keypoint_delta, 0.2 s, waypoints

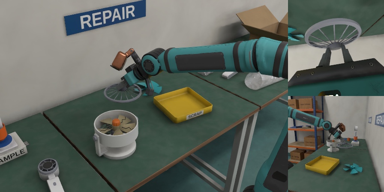R -89 610 1089, -59 68 45, -61 0 -80, 34. Camera 1559, 0 52 85, 100 0 0

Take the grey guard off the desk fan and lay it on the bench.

R500593502495500493507500509
